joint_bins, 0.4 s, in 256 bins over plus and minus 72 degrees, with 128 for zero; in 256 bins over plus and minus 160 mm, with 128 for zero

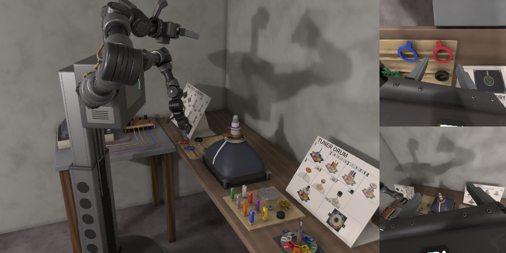R joints 122 49 -45 140 -71 6 -29, 384 -124 1496, 61 74 -29, 78 -61 8, 110. L joints 66 86 -129 115 -16 -30 114, 265 530 809, 24 6 -97, -25 97 0, 68. Torso joints 829. Base. Camera 599 -1378 1650, -15 92 -37, 99 15 -1

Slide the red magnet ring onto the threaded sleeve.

128 128 128 128 128 128 128 255 108 122 141 122 135 128 127 159 129 128 128 128
